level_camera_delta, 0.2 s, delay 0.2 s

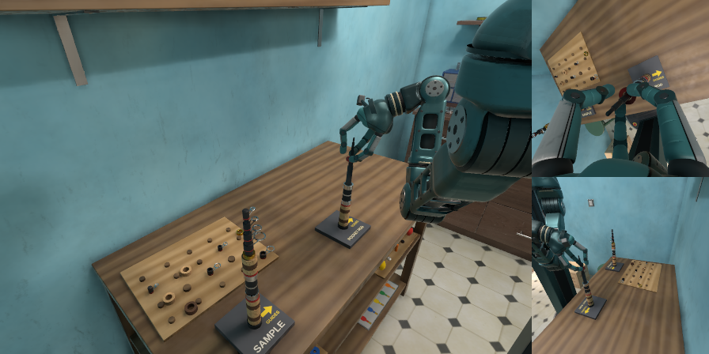R 226 346 742, -46 88 11, 86 47 -19, 23, tips 0 -19 152, 17 10 153, -18 10 153. Base. Camera 625, -2 49 87, 100 3 0

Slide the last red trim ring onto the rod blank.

R500511500499500500485t500501500i473484481m528484480 B500500500
